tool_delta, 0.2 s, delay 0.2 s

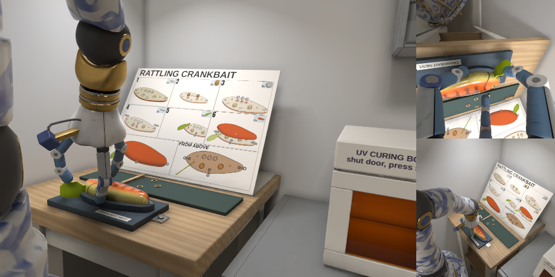R -198 178 527, -19 94 29, -51 -35 78, 72, tips 0 -44 146, 38 23 147, -38 22 147. Camera 229, 1 18 98, 100 -4 0

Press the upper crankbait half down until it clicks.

R500501501t500499500i500500500m500500500
